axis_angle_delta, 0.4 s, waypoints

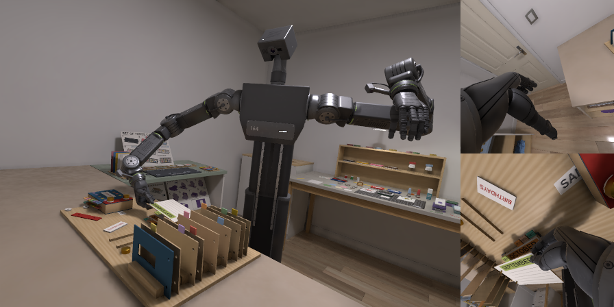R 328 -389 73, 30 95 -13, -8 -11 -99, 0, tips 13 36 103, 20 44 105, 5 45 104, -8 36 47, -18 36 42. L 395 360 419, 0 0 -100, -100 0 0, 81, tips 13 10 103, 18 -89 104, 3 -90 105, -11 -90 102, -24 -88 86. Base. Camera 1102 124 400, -96 -27 -12, -28 95 10

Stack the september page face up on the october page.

right position: 0.0 0.1 -0.3; rotation: 0.07 0.19 0.98 3.0; thumb: 0.7 3.7 -2.7; index: -0.5 -2.1 -1.2; middle: -0.1 -1.9 -1.2; ring: 0.0 0.0 0.0; little: 0.0 0.0 0.0
left position: 0.0 0.0 0.0; rotation: -0.98 0.19 0.00 0.1
base: 0.0 0.0 0.0
